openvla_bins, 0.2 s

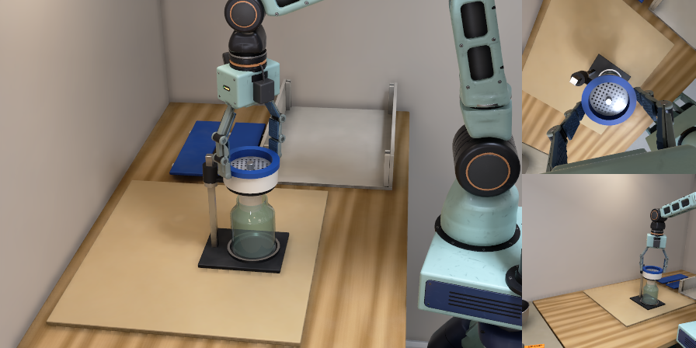R -19 -26 1507, 1 88 48, 76 -32 56, 105. Camera 913, -3 -88 -48

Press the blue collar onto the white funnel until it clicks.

128 131 130 128 128 128 166
